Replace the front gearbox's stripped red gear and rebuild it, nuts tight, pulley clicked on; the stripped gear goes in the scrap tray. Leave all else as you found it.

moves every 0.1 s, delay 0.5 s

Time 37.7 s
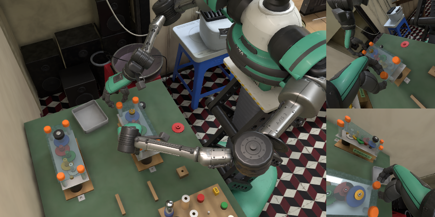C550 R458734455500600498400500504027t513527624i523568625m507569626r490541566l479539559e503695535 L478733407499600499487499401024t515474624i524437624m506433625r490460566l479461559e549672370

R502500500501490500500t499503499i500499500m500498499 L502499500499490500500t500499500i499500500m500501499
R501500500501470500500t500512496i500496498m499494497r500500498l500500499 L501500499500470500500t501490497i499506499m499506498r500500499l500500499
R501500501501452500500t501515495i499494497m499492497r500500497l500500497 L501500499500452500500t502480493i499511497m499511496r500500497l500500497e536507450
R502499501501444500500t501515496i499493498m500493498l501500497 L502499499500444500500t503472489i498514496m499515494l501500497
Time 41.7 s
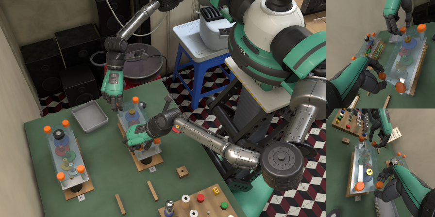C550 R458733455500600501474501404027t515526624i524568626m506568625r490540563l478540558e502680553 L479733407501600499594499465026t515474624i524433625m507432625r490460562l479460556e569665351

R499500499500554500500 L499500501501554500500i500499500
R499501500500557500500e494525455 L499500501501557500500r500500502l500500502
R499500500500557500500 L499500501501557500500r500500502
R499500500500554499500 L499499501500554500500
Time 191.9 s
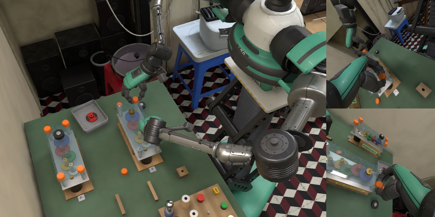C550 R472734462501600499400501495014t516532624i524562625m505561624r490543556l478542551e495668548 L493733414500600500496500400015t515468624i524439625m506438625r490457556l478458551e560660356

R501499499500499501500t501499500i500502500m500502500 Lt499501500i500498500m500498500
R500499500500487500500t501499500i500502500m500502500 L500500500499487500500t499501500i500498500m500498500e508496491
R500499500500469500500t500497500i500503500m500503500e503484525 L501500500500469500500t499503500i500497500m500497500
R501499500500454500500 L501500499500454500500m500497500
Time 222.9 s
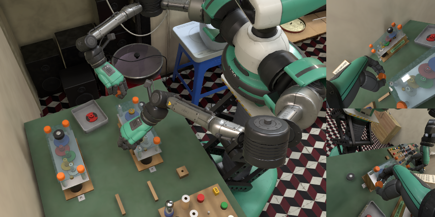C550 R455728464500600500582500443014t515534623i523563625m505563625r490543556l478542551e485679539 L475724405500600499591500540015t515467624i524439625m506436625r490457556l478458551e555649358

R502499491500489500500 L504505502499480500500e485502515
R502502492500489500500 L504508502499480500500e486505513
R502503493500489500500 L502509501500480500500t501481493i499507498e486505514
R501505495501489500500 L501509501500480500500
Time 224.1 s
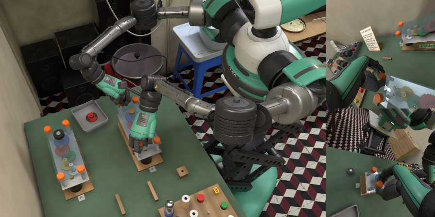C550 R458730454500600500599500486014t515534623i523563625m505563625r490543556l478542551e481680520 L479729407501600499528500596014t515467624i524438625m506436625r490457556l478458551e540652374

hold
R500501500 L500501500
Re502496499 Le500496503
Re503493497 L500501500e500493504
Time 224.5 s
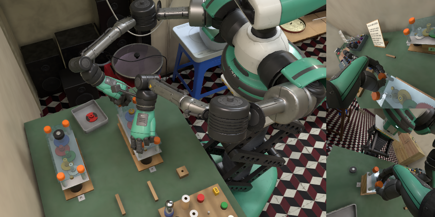C550 R457730454500600500600500493014t515534623i523563625m505563624r490543556l478542551e481679519 L479730407501600499516500599014t515467624i524438625m506436625r490457556l478458551e539653376

Re505489496 Le500491505
Re505490495 Le500492505
Re505487495 Le500491506
Re505487494 Le500491506
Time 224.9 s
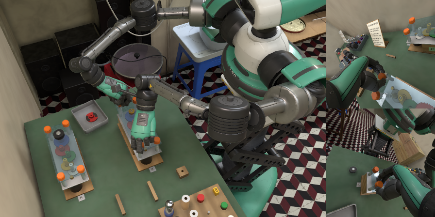C550 R458731454500600500600500493014t515534623i523563625m505563624r490543556l478542551e481679518 L479730407501600499516501599014t515467624i524439625m506436625r490457556l478458551e539653376

Re506487493 Le500490506
Re506486493 Le500490507
R500500500e506487493 Le500491506
Re505489494 L500500501e500492505
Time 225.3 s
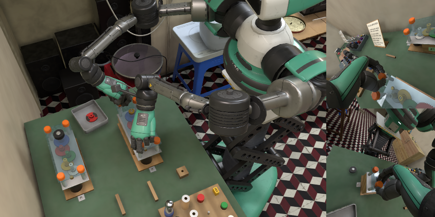C550 R458730455500600500600500492014t515534623i523563625m505563624r490543556l478542551e483674517 L479730407501600499516501599014t515466624i524438625m506436625r490457556l478458551e539649379

Re504491495 Le500493504
R500500500e503493496 L500500500e500495503
R500498500
R500499500
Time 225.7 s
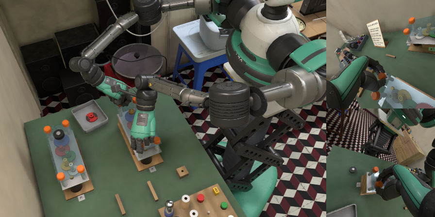C550 R458730455500600500600500493014t515534623i523563625m505563624r490543556l478542551e485668514 L479730407501600499516501599014t515466624i524438625m506436625r490457556l478458551e539644381

hold
hold
hold
Lt502482494i498507498
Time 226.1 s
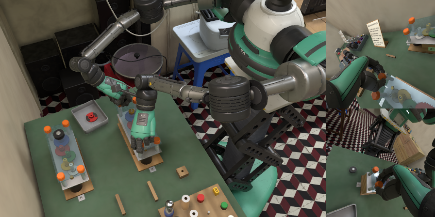C550 R458730455500600500600500493014t515534623i523563625m505563624r490543556l478542551e486665512 L479730407501600499516501599014t515466624i524438625m506436625r490457556l478458551e538642383

R500500500 L500500500
R499503500 L498502500501500501500
R498506500 L497505500e500508498
R498508500 L498508500e500514497
R499509500t501523491 L499509500t501481493m500513495e500512498
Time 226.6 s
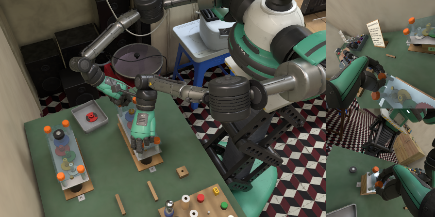C550 R458730455500600500600500493014t515534623i523563625m505563624r490543556l478542551e486665512 L479730407501600499516501599014t515467624i524438625m506436625r490457556l478458551e538642383

Rt501524490m500487494 L499509500e500508499
R498508500i498488497 Lt501480493
Rt501526489m500486494 Lt502479492i499509497m500512496
Ri498487496 Lt502478492
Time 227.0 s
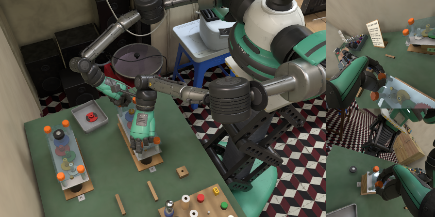C550 R457731455500600500600500493014t515534623i523563625m505563624r490543556l478542551e487666511 L478730408500600500516501599014t516467624i523438625m505436625r490457556l478458551e539645382

R498506500t501525489 L499506500
R498501500t501524490m501486494 L498501500
R498497500 L498498500
Rt501523491i498488496 L498498500
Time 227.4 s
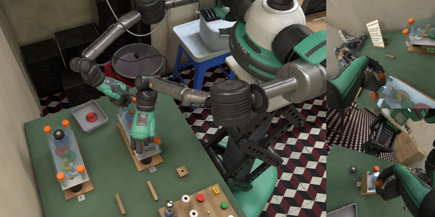C550 R457731455500600500600500493013t515535623i523564625m505563624r490543556l478542551e487666511 L478731408499600499516501599014t515466623i523439625m506436625r490457556l478458551e539646382

Lt502480492m500512495
Rt501521492i498490497m500487494 Lt501486495i499506498m500509496
Rt501521492 L501498500t501488496i499505498m500508497
R501499500t501520492i499491497m499488494 Lt501488496
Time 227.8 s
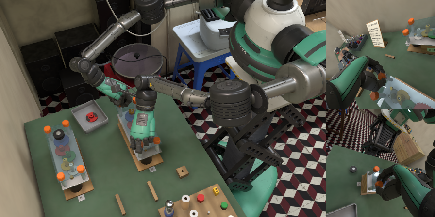C550 R457731455500600500600500493014t515535623i524563625m506564624r490543556l478542551e487665511 L478730408500600500516500599014t515466624i523439625m506436625r490457556l478458551e539646381

hold
R500502500t501519493m499488495 L500502500
R501505500t501520492i498491497m500488495 L500504499t500485495i499506498e501508497
R501507499t501521492 L501507500i499507498m500509497e501511497
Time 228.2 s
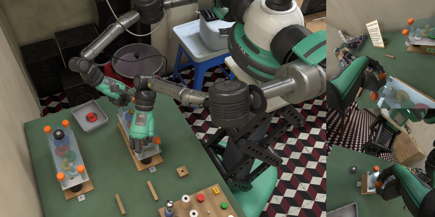C550 R457731455500600500600500493014t514534623i524563625m507564625r490543556l478542551e487665511 L478730408500600500516500599015t516467624i524438625m506436625r490457556l478458551e539645381

R501507500 L501507500e501511497
R501504500 L500505500500499501500
R501502500
Rt502523491 Lt500483494i499507498m499510496
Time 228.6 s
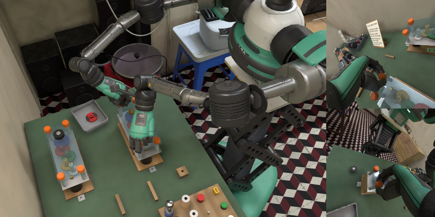C550 R457731455500600500600500492014t514534623i524563625m505563624r490543556l478542551e487666511 L478731408500600500516500599015t516467624i523438625m506436625r490457556l478458551e539647381

Lt500481493i499508497
R501501500500501500500 L501501499500502500500t501479492i498509497m499512495
R501501501500518500500t503523491m500488495 L501501499500519500500
R502501501500541500500 L501501499500540500500t501478492
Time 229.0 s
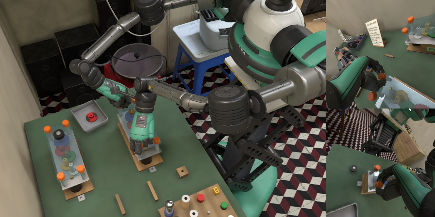C550 R457733454500600500600500492014t514533623i524562625m506563624r490543556l478542551e487667510 L478732408500600500516500599015t516467624i524438625m506436625r490457556l478458551e539649380

R502501501500555500500e505501558 L502501498500554500500i499509497e523481466
R503501501500558500500 L503501498501558500500
R503501501500557500500 L503501497500558500500e530484467
R503501500499555500500 L503501497500557500500t499479492m501510496
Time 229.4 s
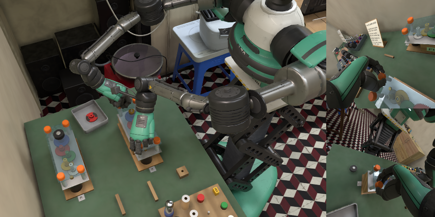C550 R457733454500600500599500484014t514533623i524562625m506563624r490543556l478542551e487667513 L478732408500600500525500597014t516467624i523439625m505437625r490457556l478458551e540649379

R503501500499550500500 L502501498500554500500e530498472
R503501500499545499500 L502501498501550499500t498480492i499508497m500509496e527505476
R503501500499539499500 L502501498501543500500e521509482
R503501500500534500500 L502502498501536500500e511503491
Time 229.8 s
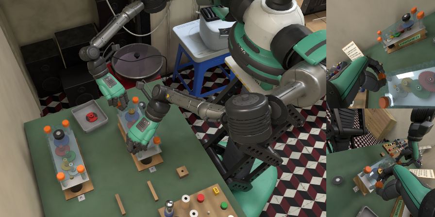C550 R457733455499600501558501419014t514533623i524562625m506563624r490543556l478542551e490667536 L478732408500600500586500551014t517467624i523439625m505438624r490457556l478458551e550642365

R503501500500530500500 L501502498501532500500
R503501500500528499500 L500501498500528500500t499480492i498511496m500513495
R503501500500527499500 L500500499500526501500t499479492m500514495e504516495
R503501500500527499500e503506503 L500500499501527501500t499478491e510537490
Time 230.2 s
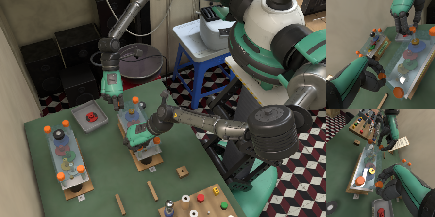C550 R457733455500600500498500400014t514533623i524562625m506563624r490543556l478542551e495663550 L479732407501600500599499483014t517466623i524438625m506436625r490457556l478458551e560642356

R503501500500533499500 L500500498501532500500t499477491
R502501500500540499500 L500500499501537500500i498510497m499512495
R502501499500547500500t504521491 L500500499501543500500t499478491
R501501499500552500500e489514474 L499500499501548500500
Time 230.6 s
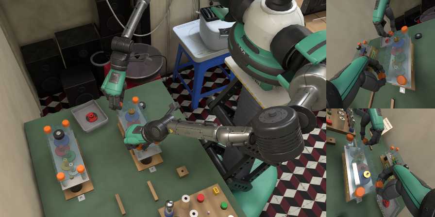C550 R458733455500600500458500409014t514534623i524563625m506564624r490543556l478542551e497662553 L479732407500600499584499445014t516466623i524439624m506436624r490457556l478458551e561643355

R501501499500556500500 L499500500501553500500
R500501500500558500500 L499500500501556500500t499479492
R500501500500559499500t503522491i498489497m500486494e487513450 L498500501500558500500e457505552
R499501500500556499500t502518493i498491497m500489495 L499499502500556500500t500484495i499507498m500510497
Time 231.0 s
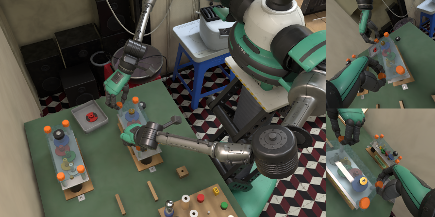C550 R458733455500600500417500444014t515535623i524563625m506564624r490543556l478542551e496667551 L479732406500600499546499411014t516466623i524439625m506436625r490457556l478458551e561658355

R500501500500537500500t500507498i499497499m500496499 L499499502500537500500t500494498i500503499m500504499
R500501501500516500500t499500500i500501500m500501500 Lt500500499i500499500m500499500
R500501501500503500500t499500500i500502500m500502500 Lt499500500i500498500m500498500
R501501501501497500500t500499499i500502500m500503500 L500499502499498500500t499501500i500498500m500498500
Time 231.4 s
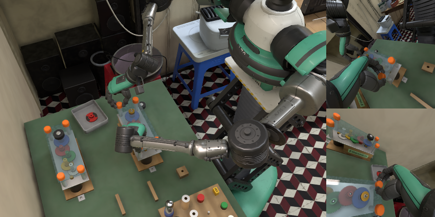C550 R458733454500600500402500521014t516534623i524564625m506563624r490543556l478542551e491673534 L479733406499600500471500404014t515466623i524439625m506436625r490457556l478458551e547665371

R501501501501482500500t500499499i500503500m500503500 L500500501499482500500t499501500i500497500m500497500
R500500501500465500500t500498499m500503500e502486531 L500500500500464500500t499501499e524497461
R501499501500451500500t499499500 L501500499500451500500m500499500
R502499501500444500500t499499500i500499500m500499500 L502498500500445500500
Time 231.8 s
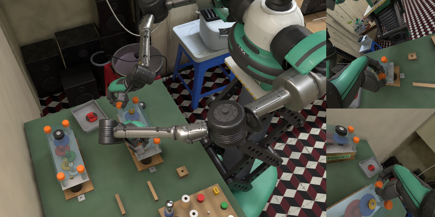C550 R458733454499600500414500551017t516532624i524565625m506564624r490543556l478542551e490675526 L478733406500600501442500418018t516469624i524438625m506435625r490457556l478458551e540665381

R502499502500442500500 L503499500501442500500e541488457
R501498502500443500500t500498501m500499501r500499502l500499501 L502499500501442500500t500501500i500499500r500501501l500501501e536476466
R501499501499452500500e509482525 L501499500501451500500t500502501r500501502
R500499500499462500500l500500501 L500499501500462501500t500503501i500498500r500502506l501502505
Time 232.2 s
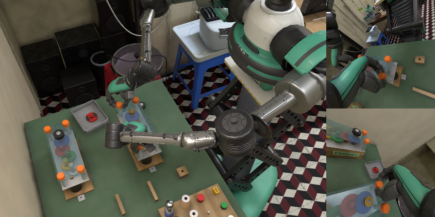C550 R458734454500600501401500510022t516530623i524568625m506568624r490543556l478542551e491671536 L478733406500600499481499402022t515471623i524435625m506433625r490457556l478458551e548664368

R500499500499469500500r500500501l501500502 L500500500500469501500m500499500r500500505l501502505e503470497
R500499500499471499500 L501500500500471500500r500501503l500501502
R500500500500472500500m501499499 L502500500500472500500r500500502l501501503e496471505
R500499500500473500500 L501500501500473500500r500500502e499489502
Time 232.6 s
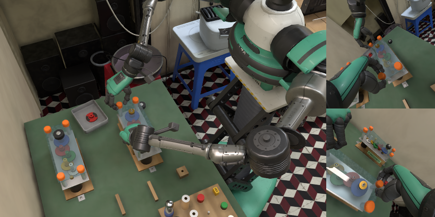C550 R458734455500600501422501438024t515529624i524567625m505568625r490542557l478541552e496664551 L479732407501600500556499417023t515472623i524434625m506433625r490458557l478459551e562656355

R500499500500474500500m501499499 L500500500500474500500r500500502l500500502e503509497
R500500500500474500500 L499500499500474500500r500500502l500500501
R500500500500471500500 L500500499500470500500l500500501
R500499500500464500500m500499500 L499499500500463500500i500499501r500500502l500500501
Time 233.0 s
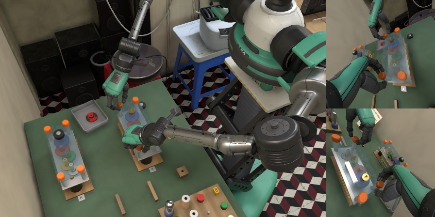C550 R458734455500600501454501411024t516528624i524566625m506567625r490542558l479541553e496661553 L479733407500600500585500447027t515474624i524433625m506432625r490459562l478461556e562644355

R500499500500457500500 L499499501500457500500e487513509
R500500500500450500500m499499500 L499499501500451500500r500501501
R499500499500445500500 L499500501499445500500e470511525
R499500499500442500500 L499500500499442500500
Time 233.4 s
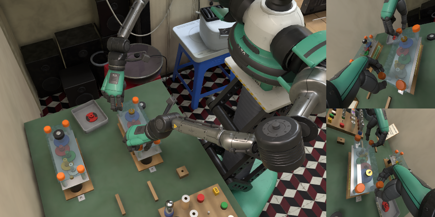C550 R458734455500600501491501400023t516528624i524566625m506567624r490543558l479541554e495662550 L479733407500600500598500483027t515474624i524433625m506432625r490459564l479462558e563648354

R499499498500442500500t500499500i500501500m500501500r500498503l500500502 L499500501499442500500l500500501
R499499498501445501500e492497441 L500500501499445499500e471516537
R500500499501450501500t499500501i500500501m501500501r500498507l500498506 L500500501499450499500t500499501i500503500m500501501
R500499500501467501500t499499501i500497501m501497501 L500499501500467499500t500496501i500506500m500504501
